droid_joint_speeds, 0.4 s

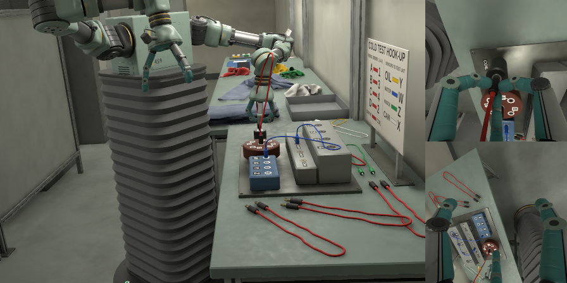R joints 121 56 -104 116 130 -106 -78, 475 -290 367, 25 -4 -97, -95 17 -26, 142, tips 0 -82 147, 71 41 147, -71 41 147. L joints 68 51 -85 125 107 -100 -12, 375 199 110, -5 -10 -99, 43 89 -11, 16, tips 0 13 129, 17 -7 132, -16 -7 132. Torso joints 455. Base. Camera 1413 -1087 561, -68 67 -29, 72 69 -8

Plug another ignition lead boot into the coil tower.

[0.00, 0.00, 0.00, 0.00, 0.00, 0.00, 0.00, 0.00, 0.000, 0.000, 0.000, 0.000, 0.000, 0.000, 0.000, 0.000, 0.000, 0.01, -0.02, -0.02, 0.03, -0.02, -0.03, 0.08, 0.88, 0.000, 0.007, 0.007, -0.006, 0.000, 0.001, 0.004, 0.001, 0.002, 0.000, 0.000, 0.000, 0.000]
